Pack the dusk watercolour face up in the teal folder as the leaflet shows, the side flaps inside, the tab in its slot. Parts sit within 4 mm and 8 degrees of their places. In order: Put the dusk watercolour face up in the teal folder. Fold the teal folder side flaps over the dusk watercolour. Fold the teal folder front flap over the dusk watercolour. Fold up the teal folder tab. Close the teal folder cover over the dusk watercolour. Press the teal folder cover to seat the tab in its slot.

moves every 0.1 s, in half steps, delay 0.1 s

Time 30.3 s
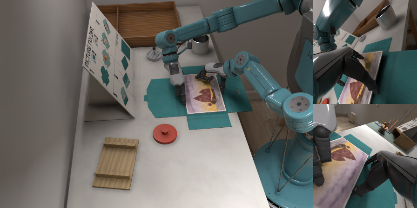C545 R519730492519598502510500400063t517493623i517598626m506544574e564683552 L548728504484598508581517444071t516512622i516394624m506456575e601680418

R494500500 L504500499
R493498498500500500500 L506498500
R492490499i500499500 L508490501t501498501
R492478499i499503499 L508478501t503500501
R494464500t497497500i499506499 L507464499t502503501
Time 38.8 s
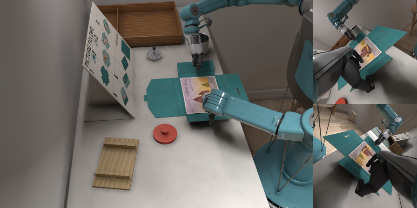C545 R536726531500600492510492401031t516514607i516578608m506543574e588678596 L543726458499600508511508401031t516485607i516422607m506456574e604673397

R502486477t501499501 L497488521t500501500
R503490482t501497501 L500490518t501502501
R501494486 L499494511t501503501
L498498507
hold
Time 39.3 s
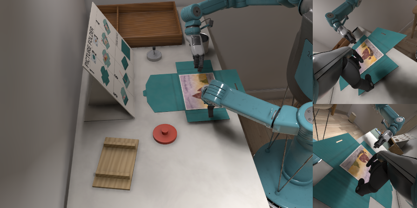C545 R536723524501600491510491401030t516516607i516578608m506543574e586679594 L542723465499600509510509401029t515484607i516422607m506456574e602672400

hold
hold
R499510498489500499500 L497508527508500501500
R496522498480500499500 L495518552518500503500
R496530498477500498500 L494524563521500503500
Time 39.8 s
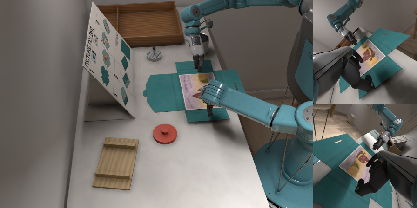C545 R536724523501599486510486402031t516515607i516578608m506543574e587680594 L542724470499599513510513401031t516485607i516422607m506456574e602673402

R499532498483500499500 L493526553520500501500
R500530500492500499500 L496532532e500520531
R500526500497500500500 L498534513e503512519
R500520500 L498526504e502508511
R499514498 L501514504501500502500e501508507
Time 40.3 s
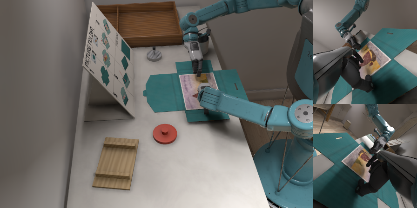C545 R536731523502597476510476403031t516515607i516578608m506543574e589685593 L540732479498597524510524403031t516485607i516422607m506456574e602679411

R499508496 L500506506
R500504494 L499504508
R502504493 L499504511
R502502493 L499504511
R502500499 L499504511e497494508
